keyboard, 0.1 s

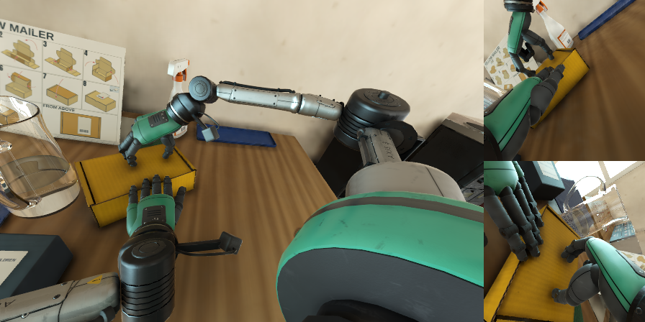R -163 318 364, -17 97 20, -85 -4 -53, 60, tips 12 11 124, 23 87 125, 6 85 125, -10 40 66, -21 40 59. L -86 378 224, -11 95 29, 33 31 -89, 30, tips 55 -104 75, 26 -144 96, 4 -153 102, -18 -144 99, -40 -123 85. Base. Head -49 26. Camera 1156, 14 60 79, 97 -23 0

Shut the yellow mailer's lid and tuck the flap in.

R> d13 f1 s1 e2 z3 L> d9 s4 e2 x2
